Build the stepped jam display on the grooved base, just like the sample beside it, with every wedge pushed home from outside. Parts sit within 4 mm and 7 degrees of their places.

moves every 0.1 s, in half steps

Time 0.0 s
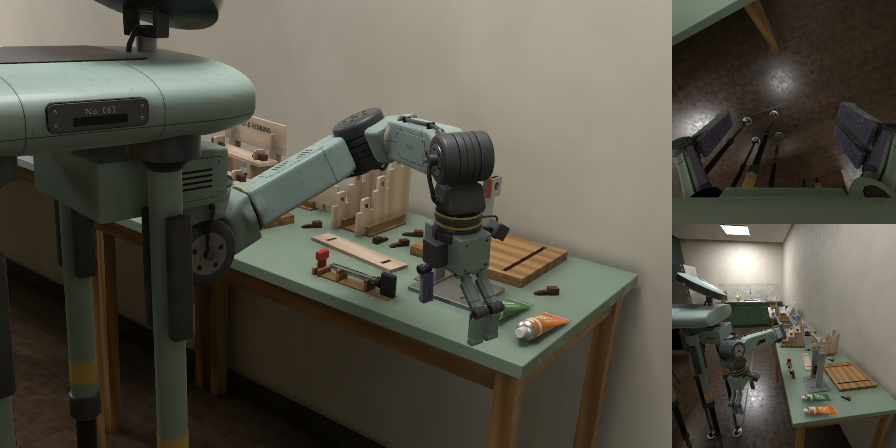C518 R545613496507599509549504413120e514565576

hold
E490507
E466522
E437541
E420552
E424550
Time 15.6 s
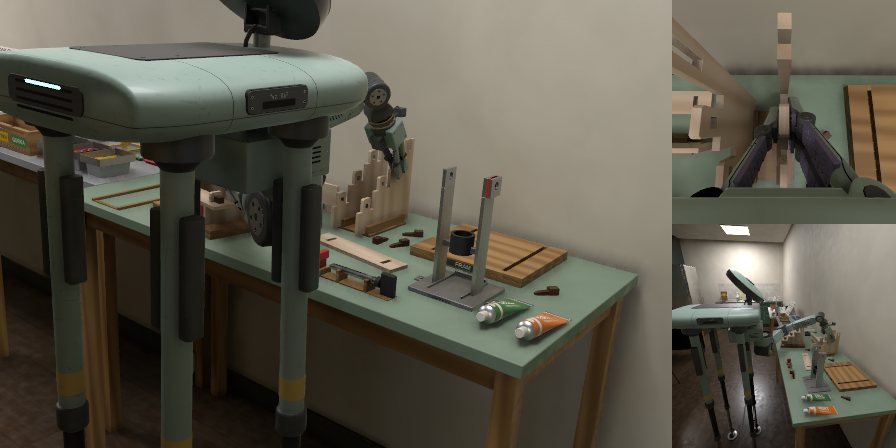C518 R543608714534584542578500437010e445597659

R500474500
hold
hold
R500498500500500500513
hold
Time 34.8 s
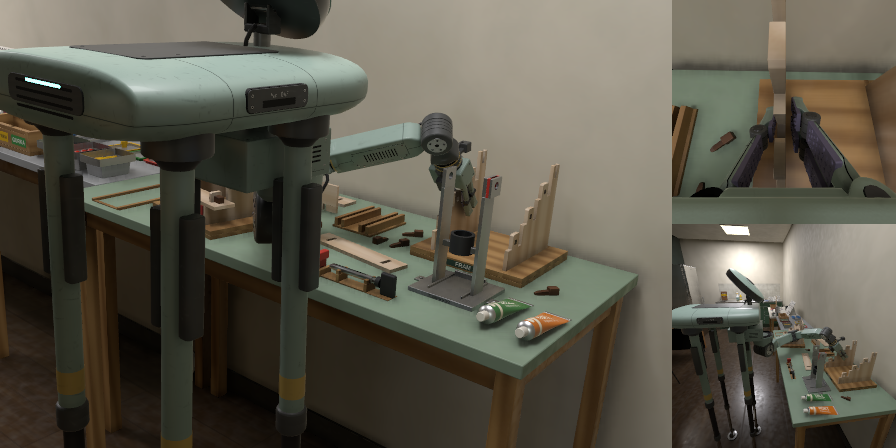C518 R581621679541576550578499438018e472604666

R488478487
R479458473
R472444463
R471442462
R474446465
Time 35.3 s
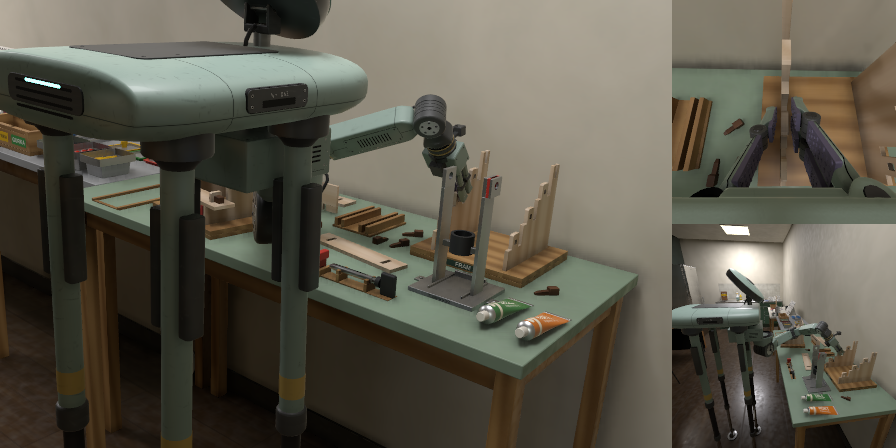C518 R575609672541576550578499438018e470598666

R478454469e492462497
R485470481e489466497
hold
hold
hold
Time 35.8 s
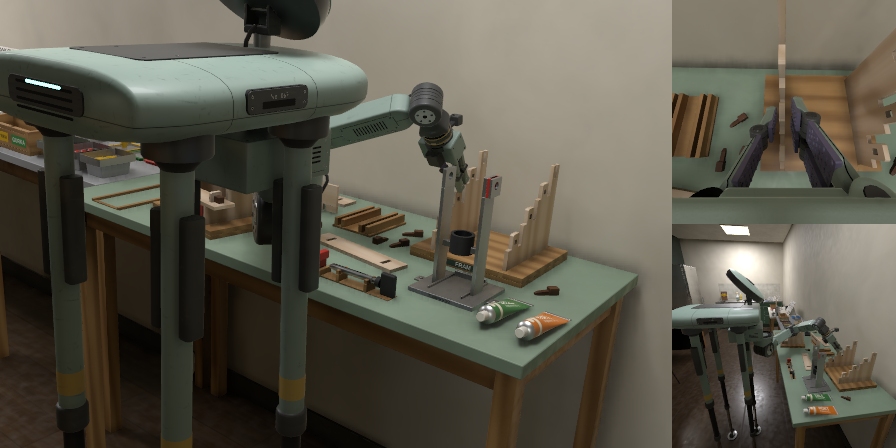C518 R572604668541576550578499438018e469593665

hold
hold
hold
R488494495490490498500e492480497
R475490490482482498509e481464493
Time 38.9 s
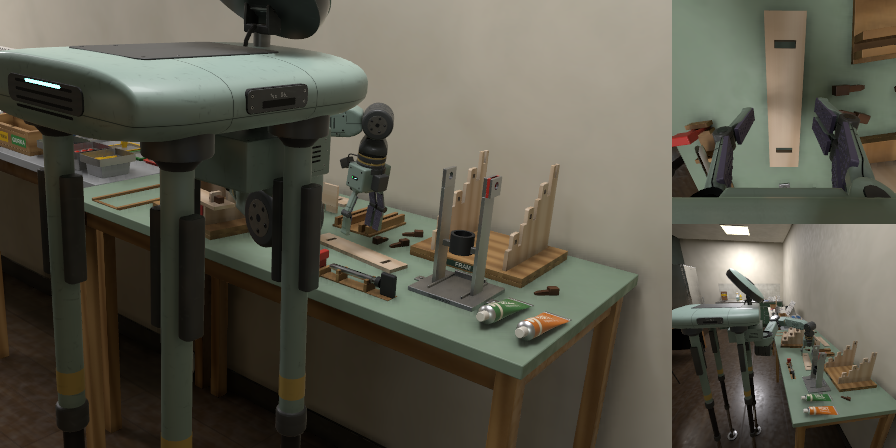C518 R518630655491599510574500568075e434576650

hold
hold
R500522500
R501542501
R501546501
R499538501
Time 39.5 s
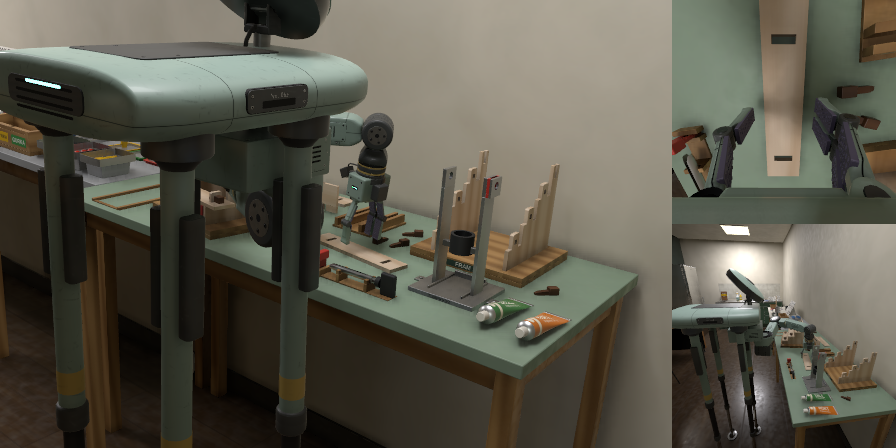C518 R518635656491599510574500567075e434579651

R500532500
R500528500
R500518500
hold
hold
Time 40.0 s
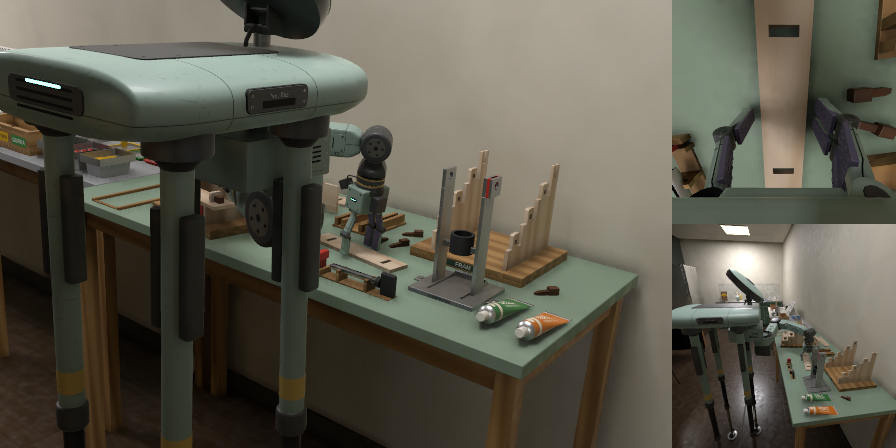C518 R518642656491599510574500567075e433581651

R500500500500500500460
R500500500500500500460
R500500500500500500460
R500500500500500500460
R500500500500500500460
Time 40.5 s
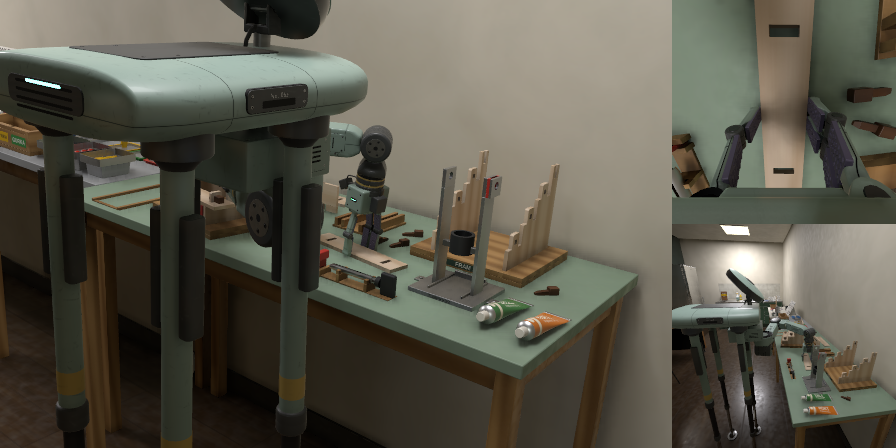C518 R518642656491599510574500567058e433581651

R500500500500500500460
R500500500500500500490
R500500500500500500490
R500498500500500500490
R500482500
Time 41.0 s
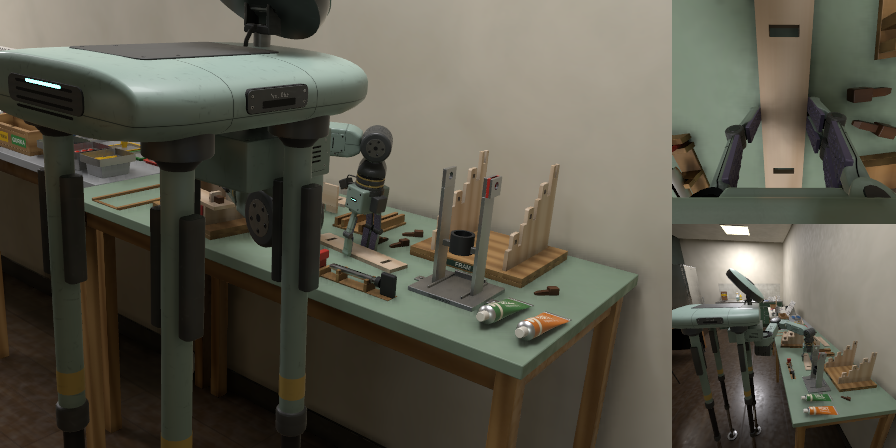C518 R518642656491599510574500567057e433581651

R500466500
R500458500
R500462500
R500474500
R500490500
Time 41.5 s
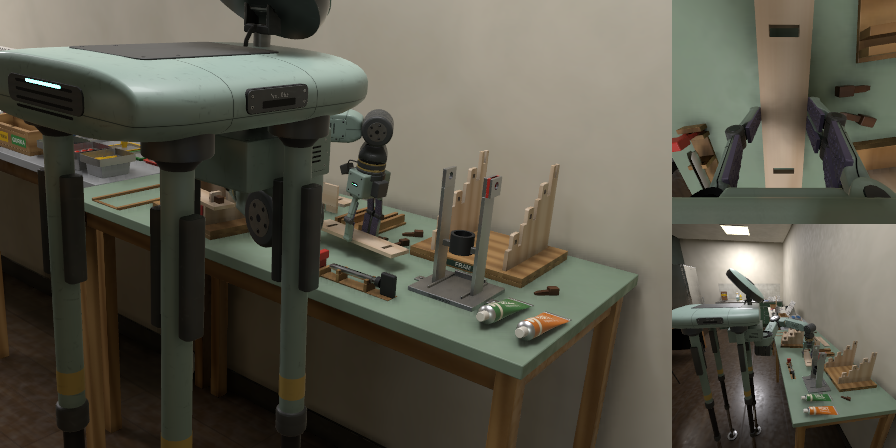C518 R518633655491599510574500567057e433577650

hold
hold
hold
R518470502507498493500
R539442505516498485500e513478499
R563432505521498481500e528474507
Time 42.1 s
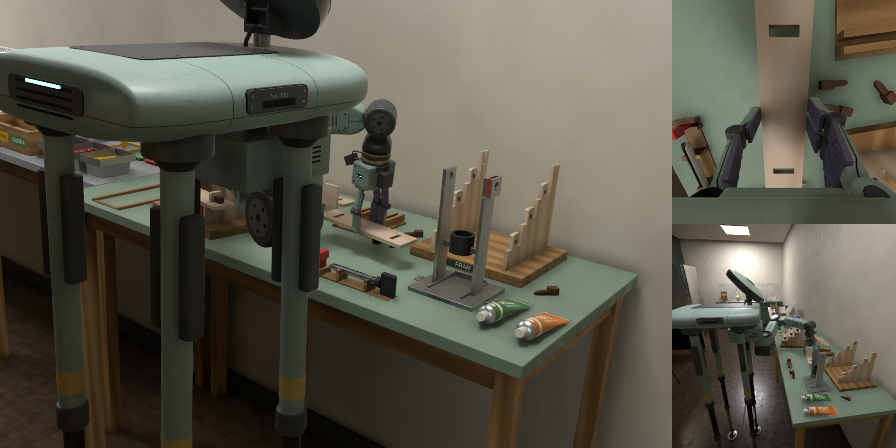C518 R524626656497598517573490568057e435574650

R582438504520496477500
R596446499515496478500
R601456495511496479500
R604464490505494482500
R603472486501494486500
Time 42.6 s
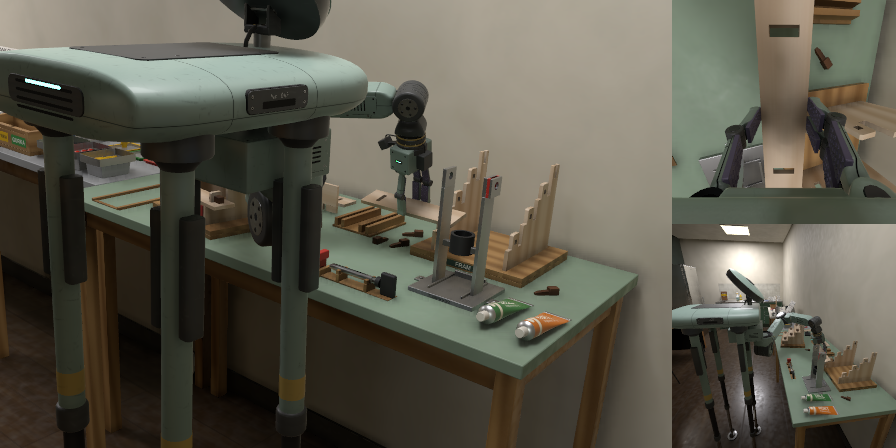C518 R549614655513595527566471569057e450567654

R606480480498494491500e603498528
R603488477496494498500e616516530
R603496471494492505500e629506518
R601504468494492511500
R584514468493492517500
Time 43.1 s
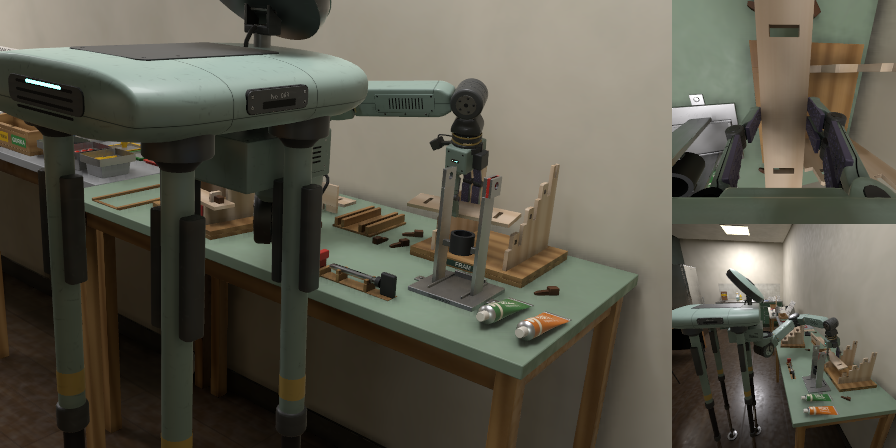C518 R576612648507597523562477575057e482565659

R565520471493492519500
R538516482496494514500
hold
hold
hold
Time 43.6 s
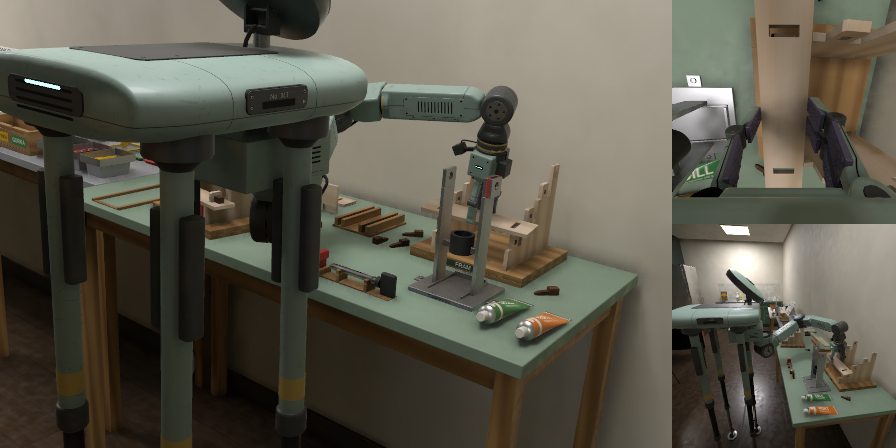C518 R583615645499598521561484578057e497564656

hold
hold
hold
R500504500
R501510501499500499500
R501514501
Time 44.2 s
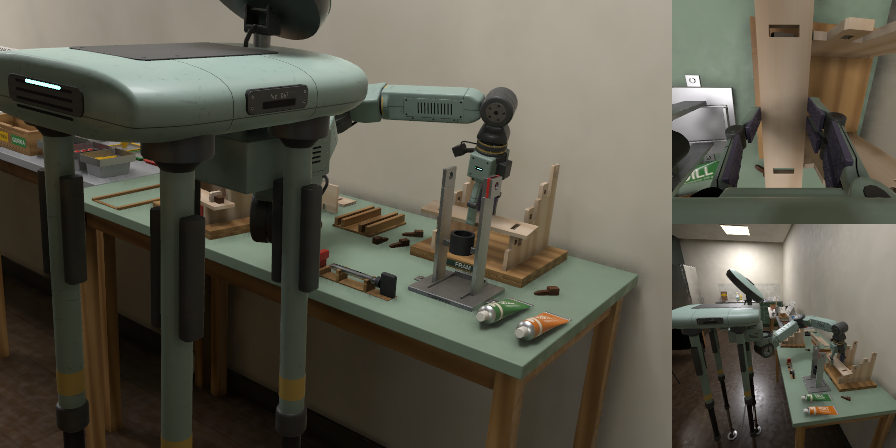C518 R583615645499598521561484578057e497565657

R501512501
R500506500
R500502500
R501502501
R503502503
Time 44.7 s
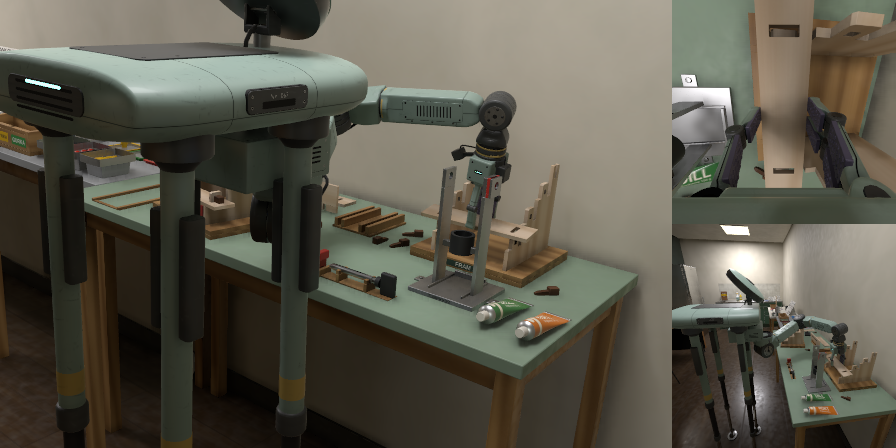C518 R583618645499598520561484578057e497566657

R503504503494500505500
R503508503487500509500
R503514503484500512500
R501520501485500513500
R501526501491500508500
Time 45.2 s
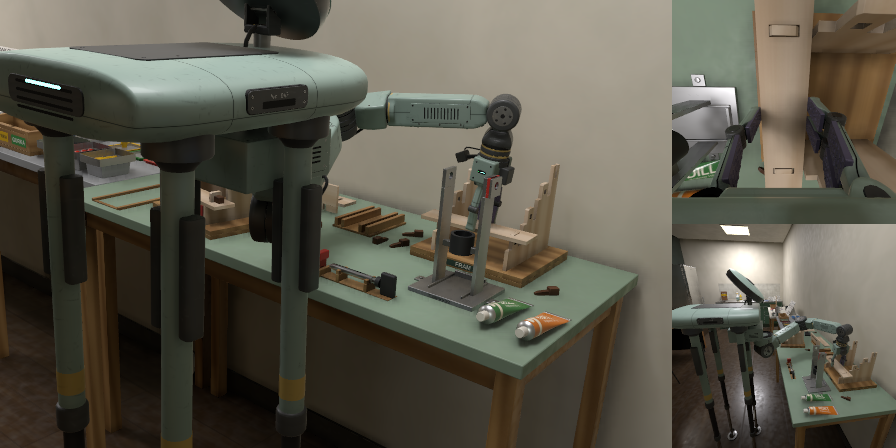C518 R583621646491599510562498578057e501569657

R500528500
R499522499
R499514499
hold
R501502501
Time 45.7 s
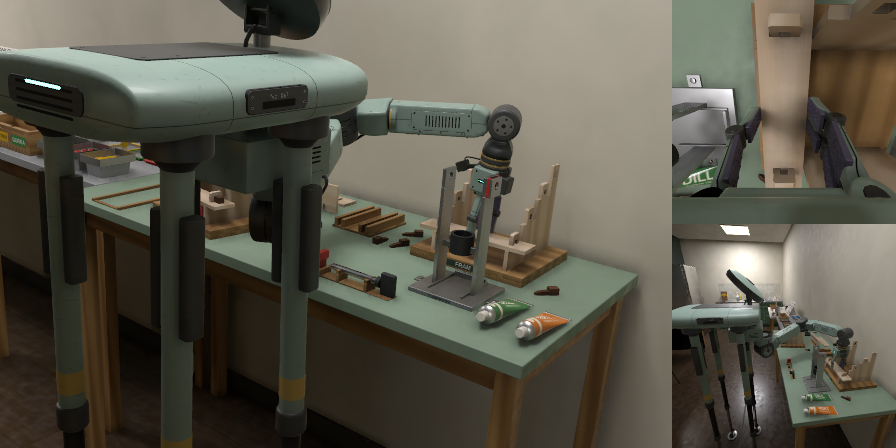C518 R583625646490599509562500578057e501572658

hold
hold
R500502500500500500511
hold
hold
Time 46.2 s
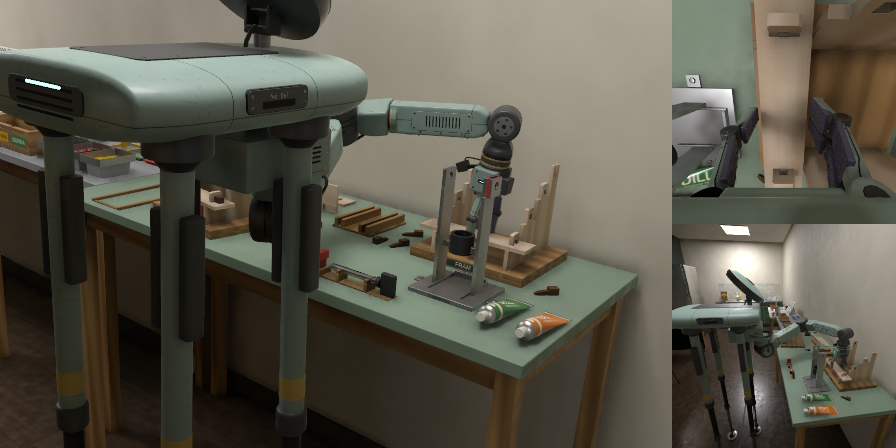C518 R583626646490599508562500579068e501572658

hold
R500496500
R500478500
R500458500
R500450500
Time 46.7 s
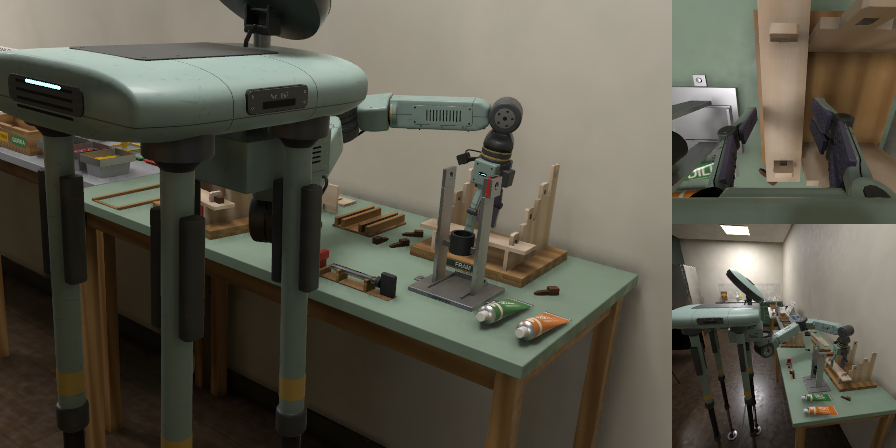C518 R583620646490599509562500579069e501570658

R500454500
R500474500
R500490500
hold
R500500500
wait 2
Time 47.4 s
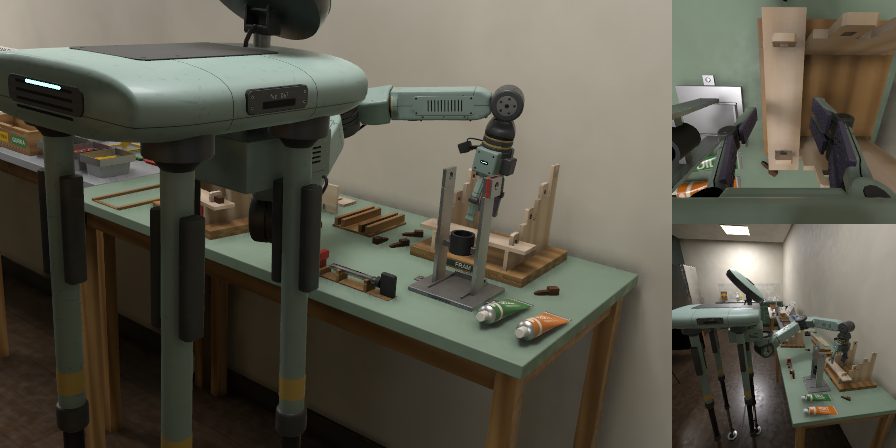C518 R583615646490599508562500578069e502567656

R500474497503500492500e486496502
R499448496505500482500
R498438491508502474500
R496448490510502469500
R498462491510502469500
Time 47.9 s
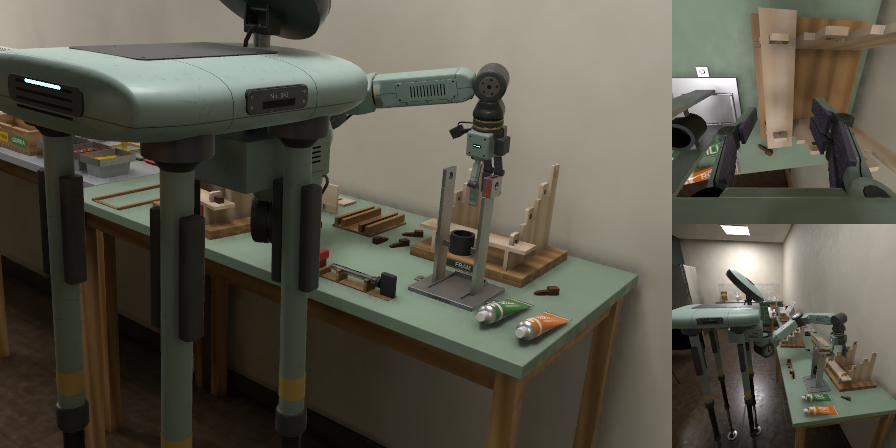C518 R583603644510598515561482577069e493563657

R497470494510502469503
R499478499510502472500
R500486500507502478500
R500494500505500488500
R500500500502500496500
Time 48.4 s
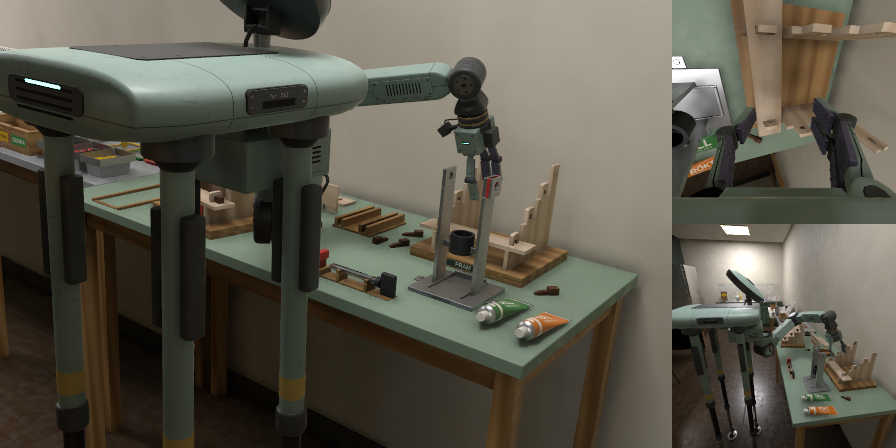C518 R583599644528593522557466575072e482563658

hold
hold
hold
B500502500
B500504500
B501508500
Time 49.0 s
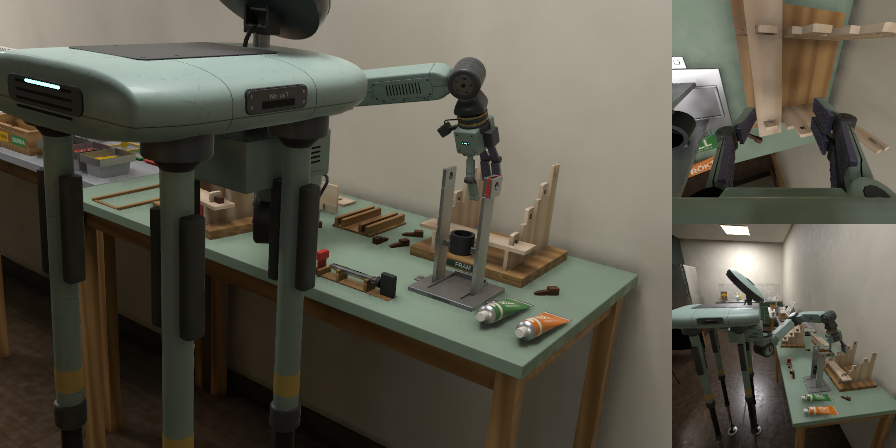C518 R582599644528594521557466575072e481563658

B502511500
B502514500
B503517500
B503520500
B504523500
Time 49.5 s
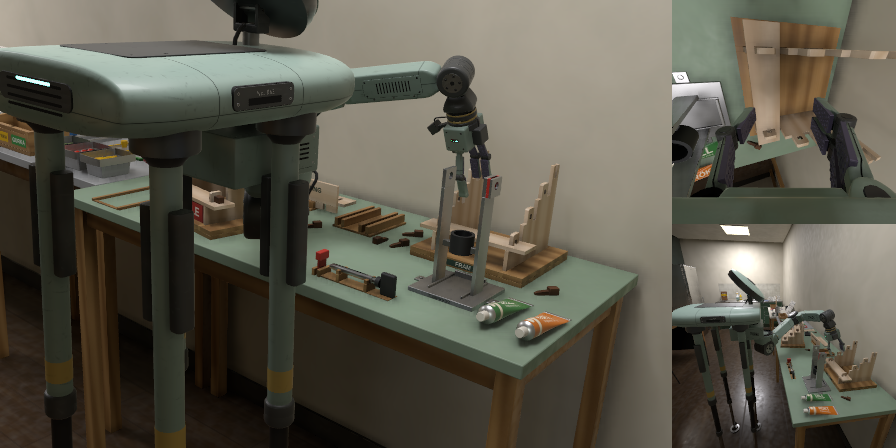C518 R577599650528594521557466575072e476563664

B504525500
B505528500
B505531500
B506534500
B506536500
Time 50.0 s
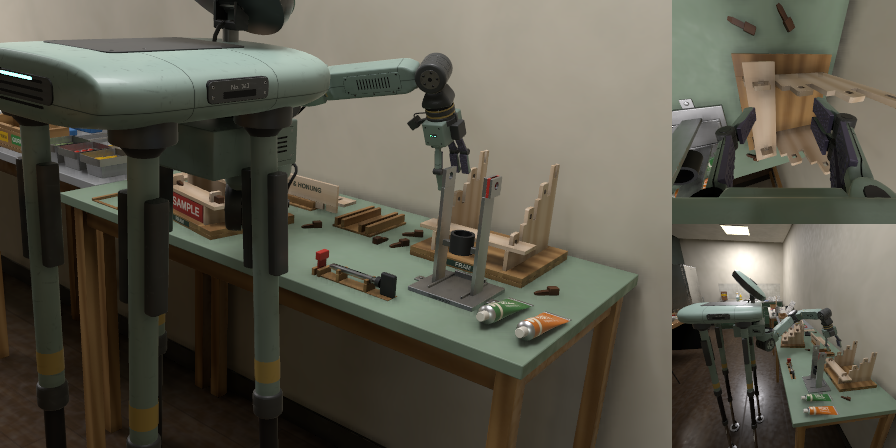C518 R567599661528594521557466575072e466563676

B506537500
B506539500
B507540500
B507543500
B507544500
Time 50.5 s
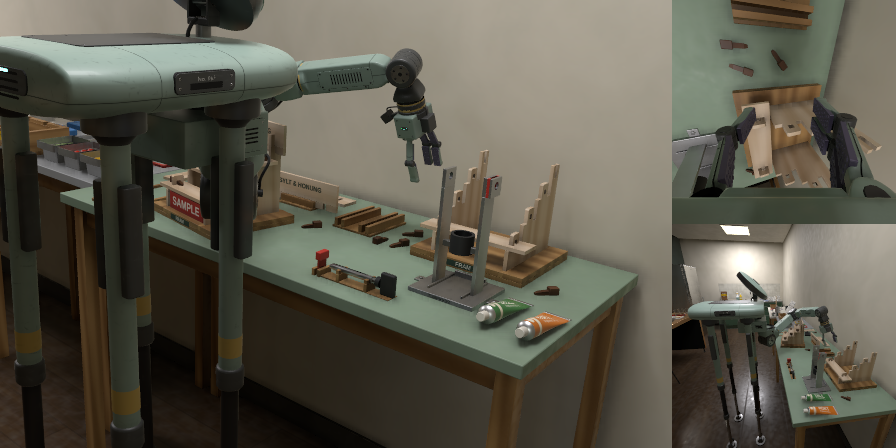C518 R554599675528594521557466575072e451563691

B507545500
B508546501
B508546501
B508547500
B508547500
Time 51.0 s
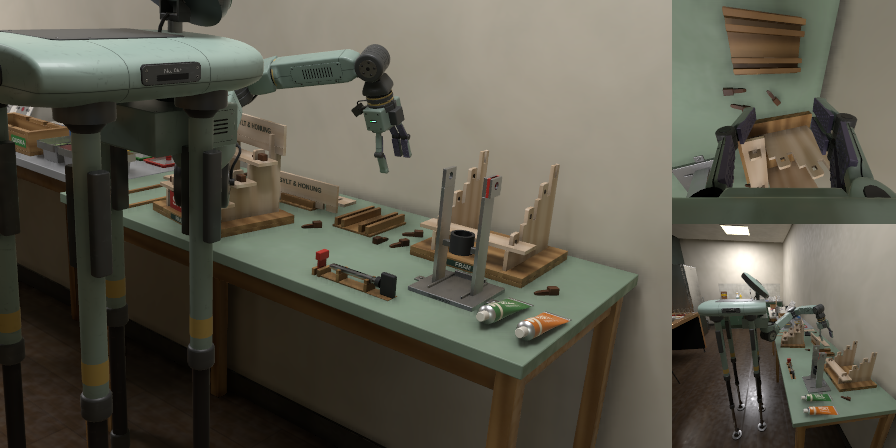C518 R536599696528594521557466575072e435563710

B508547500
B508547500
B508546500
B507545500
B507544500
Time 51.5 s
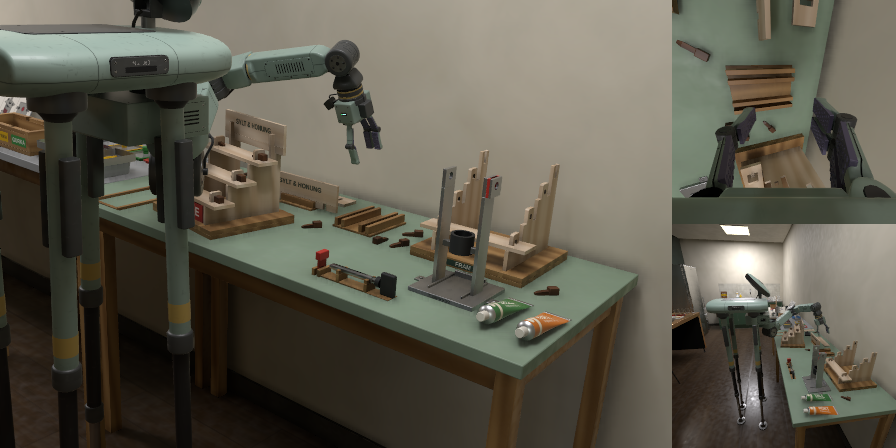C518 R521599712528594521557466575072e418563728

B507543500
B507543500
B507540500
B507539500
B506536500
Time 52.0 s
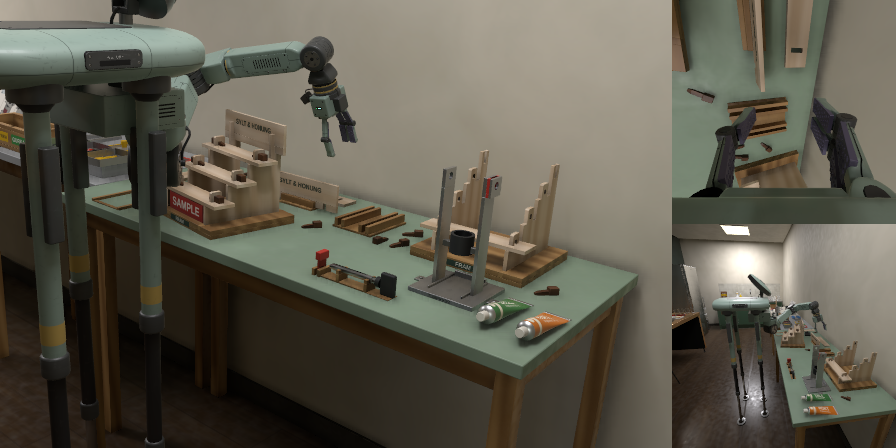C518 R504599731528594521557466575072e403563745

B505535500
B505532500
B505530500
B505527500
B504525500
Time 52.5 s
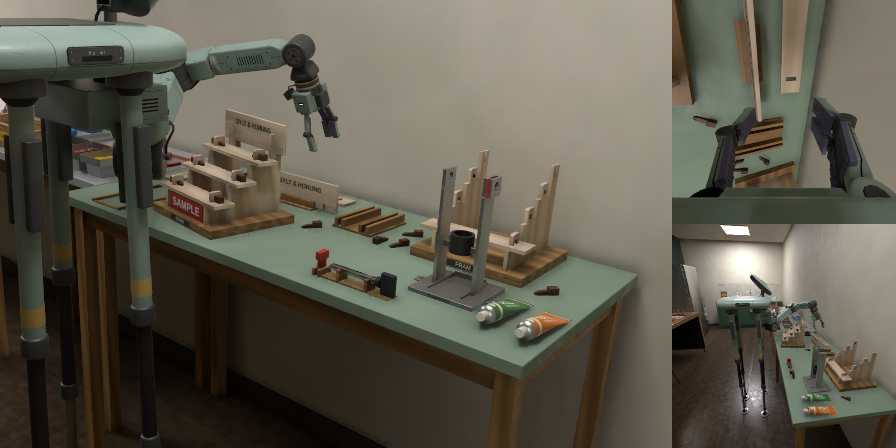C518 R493599743528594521557466575072e392563757

B503522501
B503519501
B503516500
B503513500
B502510500
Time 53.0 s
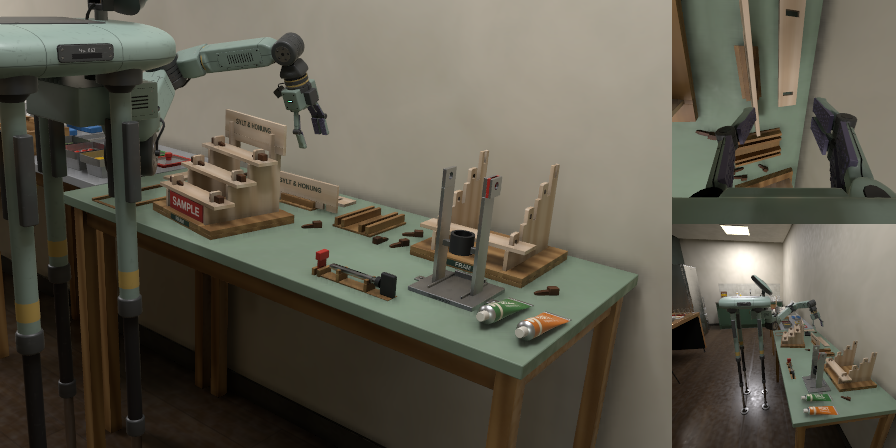C518 R487599750528594521557466575072e385563764

B501507500
hold
hold
hold
R503510519502500496503
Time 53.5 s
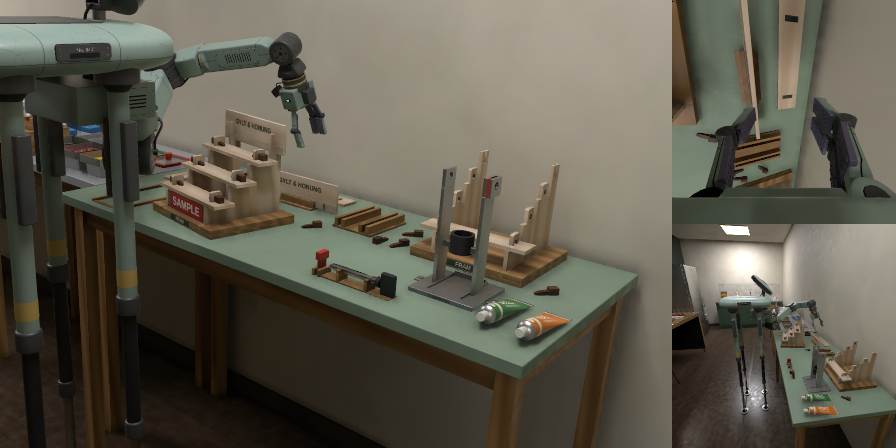C518 R485599752528594521557466575072e384563766

R506520537502502493504
R508540554494502503500
R512554559485502513500
R515564559479502519500
R514566552478502520500
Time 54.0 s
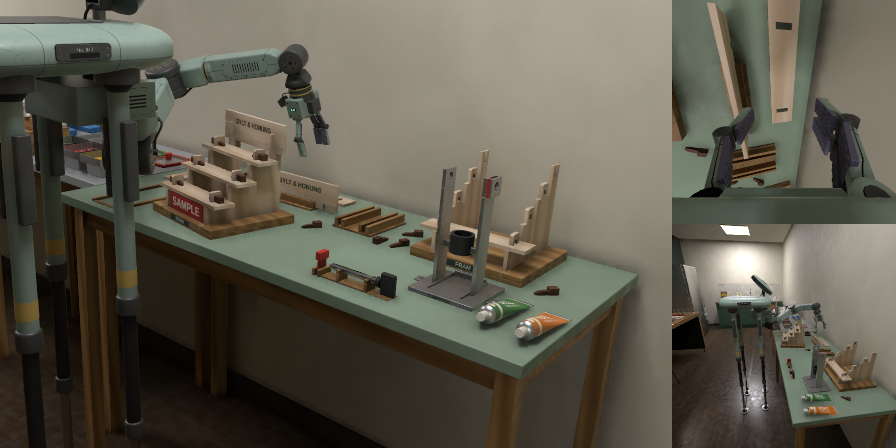C518 R488610765523597512560476576076e386571769

R509568543478502520500
R508574536476502519500
R507574526481502515500
R505564514488502508500
R500536506496500504500
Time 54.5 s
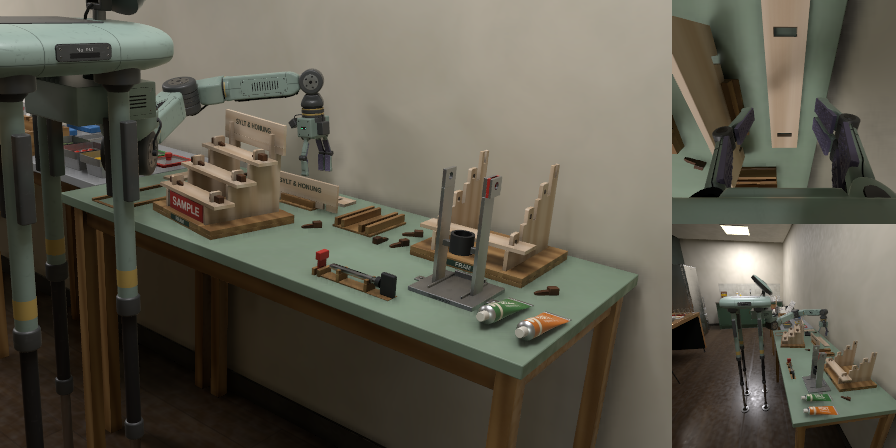C518 R490629773509599494563499577076e395582771

hold
R500500500
hold
hold
R503522500
R503542500
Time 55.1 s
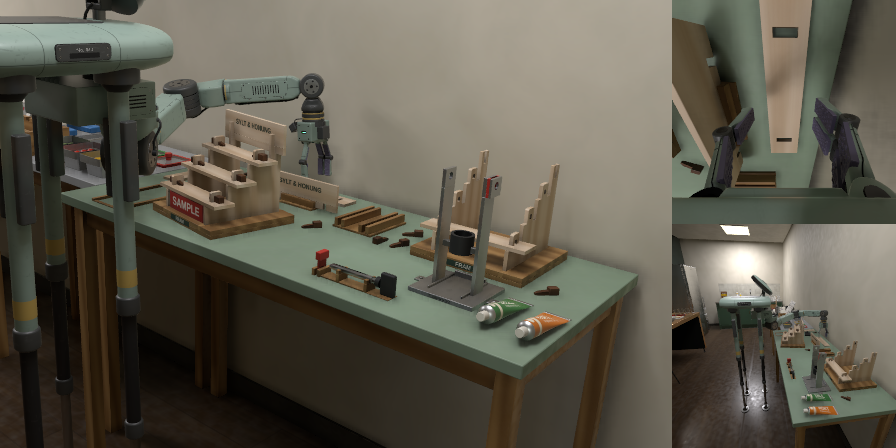C518 R490631773508599494563500578076e396583771

R503548500500502500500e497530505
R501536501
R500530500
R500528500
R500518500
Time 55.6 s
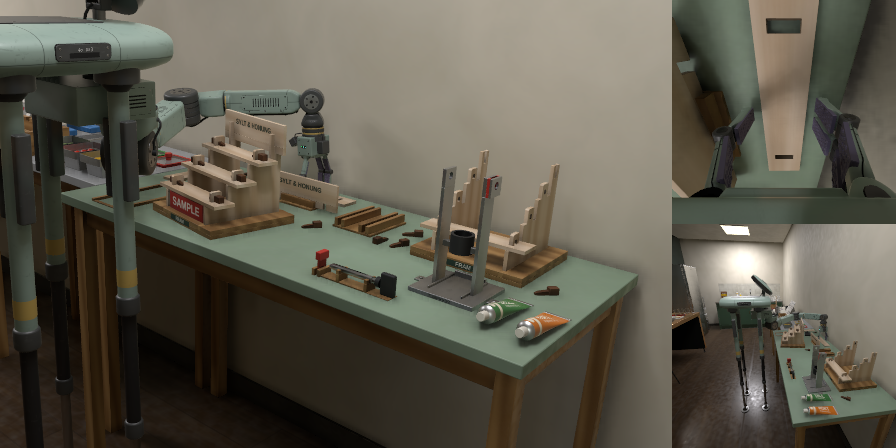C518 R490642773508599494564500577076e395589772

hold
R500500500
R500500500500500500460
R500500500500500500460
R500500500500500500460
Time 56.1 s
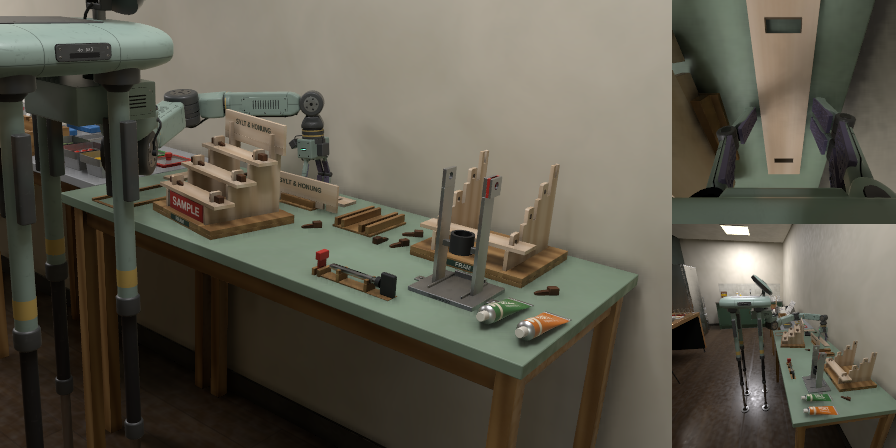C518 R490642774508599494564500577070e395589772

R500500500500500500460
R500500500500500500460
R500500500500500500490
R500500500500500500490
R500500500500500500490
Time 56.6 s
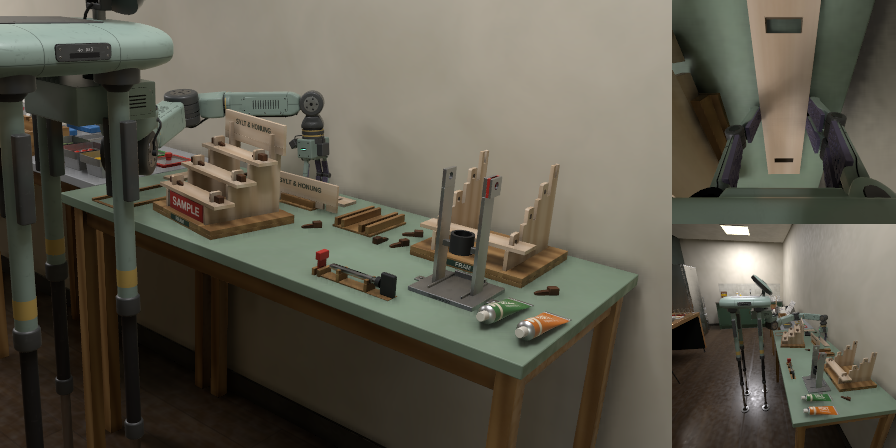C518 R490642774508599494564500577058e395589772

R500498500
R500482500
R500466500
R500458500
R500460500
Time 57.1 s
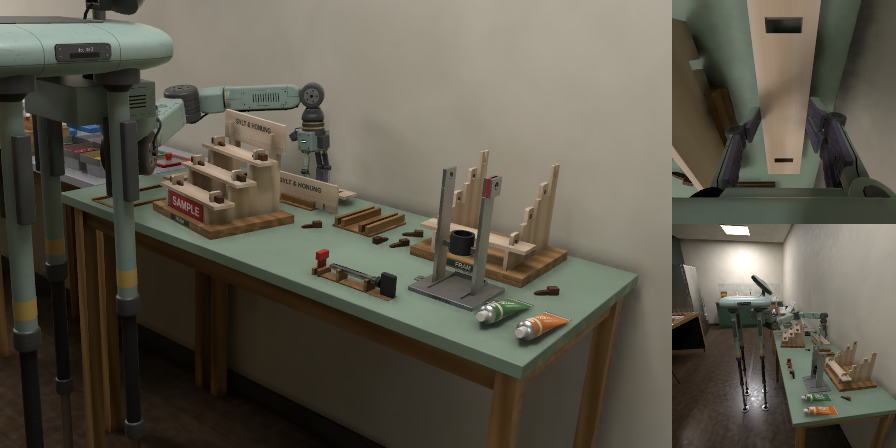C518 R490636774508599494564500577057e396586772

R500474500
hold
hold
hold
hold
R497470497504500496500
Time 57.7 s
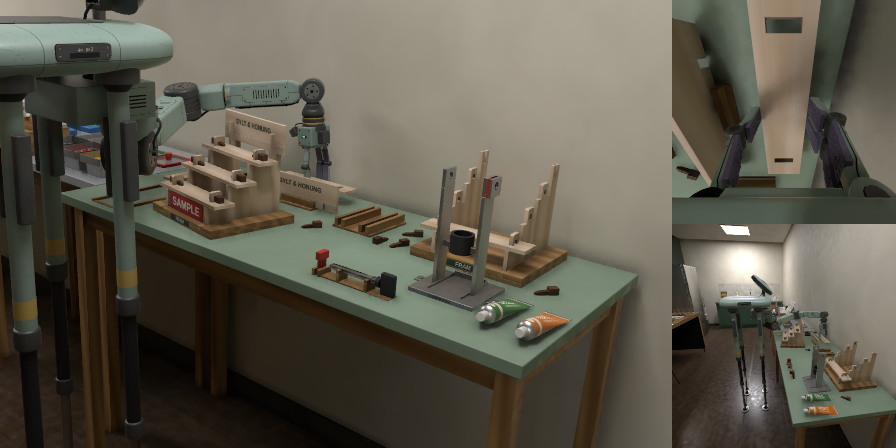C518 R490633773508599494564499577057e396585771

R496438493510498491500
R495420486518498484500
R493420477520498480500
R493424471521498478500e456466493
R496428466523498477500
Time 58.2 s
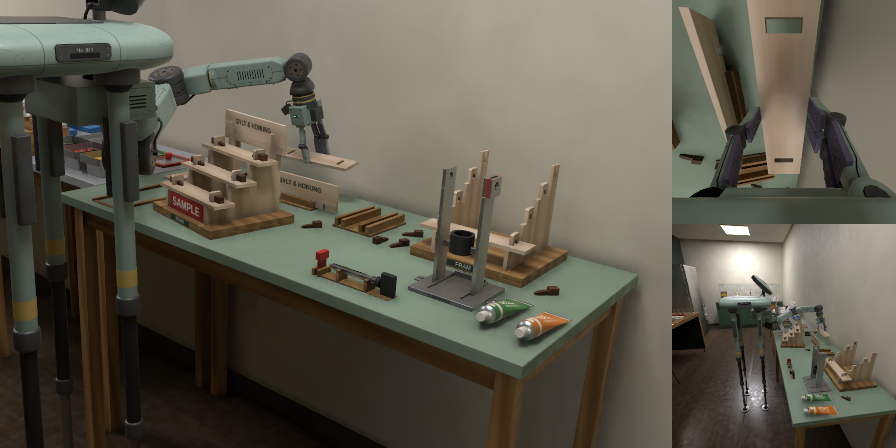C518 R489613768525596512560476576057e387575770

R506432459521500476500
R515434454518500478500
R525444453511498482500
R532456461506498486500
R522478477
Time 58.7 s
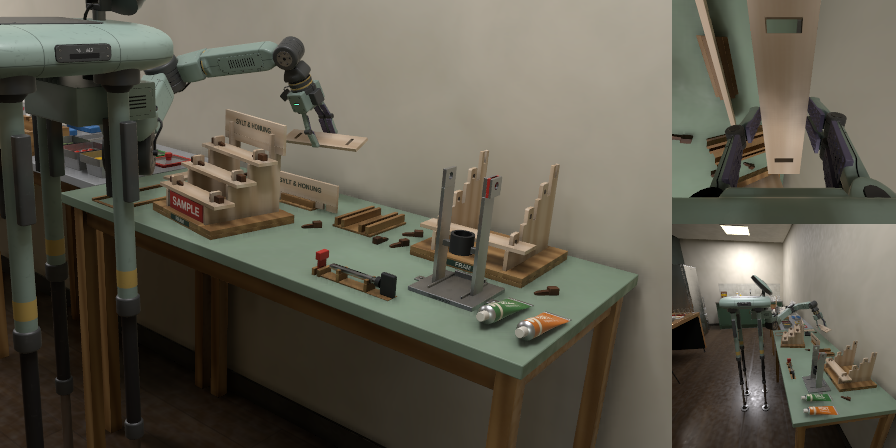C518 R494599757539589523554457573057e385566767

R509492492
hold
hold
hold
hold
B500498500
